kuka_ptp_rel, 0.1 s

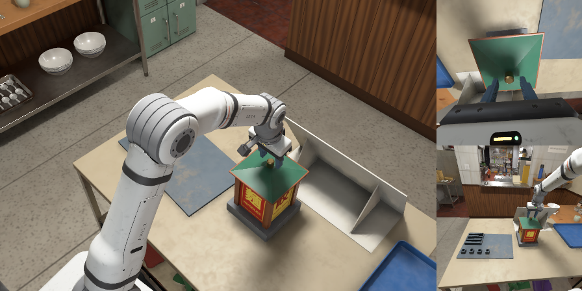R joints 5 25 102 -1 41 4, 624 -55 264, 20 -3 -98, 15 99 0, 46. Torso joints 557. Base. Camera -85 -384 1207, 53 38 -76, 59 -81 1

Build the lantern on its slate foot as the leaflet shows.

PTP_REL {A1 0.01, A2 -2.36, A3 0.84, A4 0.03, A5 1.52, A6 -0.05}
